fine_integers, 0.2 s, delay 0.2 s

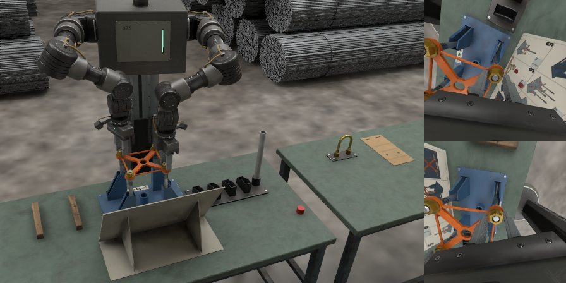R 384 -117 240, 0 0 -100, -85 -52 0, 34. L 496 41 238, 0 0 -100, 94 34 0, 34. Base. Camera 1871 -168 1230, -81 23 -54, 23 97 7
38432,-11695,23961,27407,-15329,56,3436,49635,4080,23835,18032,25691,-8,3437,0,0,0

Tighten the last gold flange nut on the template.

38482,-11660,23955,31058,-4687,-27,36,49574,4166,23881,7830,30384,1,37,-15,0,-2
